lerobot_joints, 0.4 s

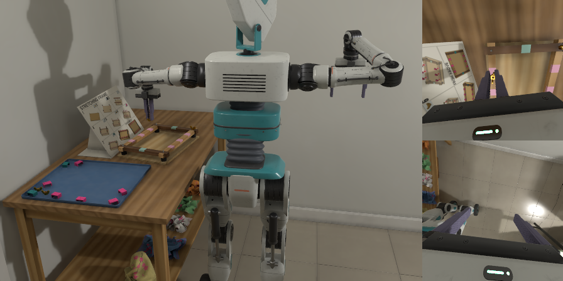R joints 51 93 -28 119 -76 109 -151, 310 -429 1077, 0 0 -100, 0 -100 0, 128. L joints 57 76 -62 73 84 -84 -11, 426 583 880, 0 0 -100, -11 -99 0, 13. Torso joints 392. Base. Camera -1647 -203 1623, 91 19 -38, 20 -98 -3
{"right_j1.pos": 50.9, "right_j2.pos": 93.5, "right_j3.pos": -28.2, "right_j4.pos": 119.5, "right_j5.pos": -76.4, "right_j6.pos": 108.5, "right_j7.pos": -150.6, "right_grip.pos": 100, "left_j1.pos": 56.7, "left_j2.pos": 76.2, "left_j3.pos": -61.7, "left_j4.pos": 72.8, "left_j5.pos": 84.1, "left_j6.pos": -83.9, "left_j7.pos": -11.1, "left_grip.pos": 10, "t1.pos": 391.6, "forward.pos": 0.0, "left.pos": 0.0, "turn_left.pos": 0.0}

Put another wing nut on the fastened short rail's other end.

{"right_j1.pos": 50.9, "right_j2.pos": 93.6, "right_j3.pos": -28.3, "right_j4.pos": 119.5, "right_j5.pos": -76.4, "right_j6.pos": 108.3, "right_j7.pos": -150.6, "right_grip.pos": 100, "left_j1.pos": 65.9, "left_j2.pos": 62.0, "left_j3.pos": -63.5, "left_j4.pos": 55.5, "left_j5.pos": 77.8, "left_j6.pos": -87.7, "left_j7.pos": -0.9, "left_grip.pos": 0, "t1.pos": 392.0, "forward.pos": -0.1, "left.pos": 0.0, "turn_left.pos": 0.0}
